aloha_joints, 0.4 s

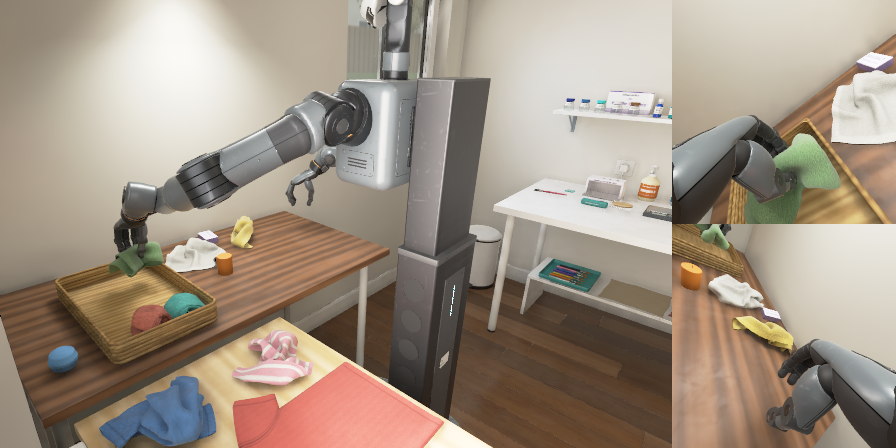R joints 21 50 -40 106 47 -51 8, 566 -170 872, 0 1 -100, 79 61 0, 44, tips 17 17 124, 26 77 125, 6 77 124, -15 78 121. L joints 13 71 -34 91 53 -34 27, 582 462 864, 2 0 -100, -100 0 -2, 19, tips 18 -32 123, 25 -67 124, 6 -67 124, -14 -64 122. Torso joints 722. Base. Camera -560 910 1378, 61 -70 -36, -75 -66 2
[0.220, 1.234, -0.594, 1.593, 0.918, -0.601, 0.475, 0.20, 0.018, -0.032, 0.123, 0.025, -0.067, 0.124, 0.006, -0.067, 0.124, -0.014, -0.064, 0.122, 0.362, 0.865, -0.690, 1.859, 0.815, -0.898, 0.139, 0.46, 0.017, 0.017, 0.124, 0.026, 0.077, 0.125, 0.006, 0.077, 0.124, -0.015, 0.078, 0.121, 0.722, 0.000, 0.000, 0.000]

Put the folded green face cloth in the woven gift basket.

[0.246, 1.158, -0.631, 1.485, 0.907, -0.552, 0.424, 0.04, 0.018, -0.041, 0.120, 0.024, -0.062, 0.123, 0.006, -0.064, 0.123, -0.014, -0.063, 0.121, 0.362, 0.865, -0.690, 1.859, 0.815, -0.898, 0.139, 0.45, 0.016, 0.016, 0.124, 0.026, 0.077, 0.125, 0.006, 0.077, 0.124, -0.015, 0.077, 0.121, 0.722, 0.000, 0.000, 0.000]
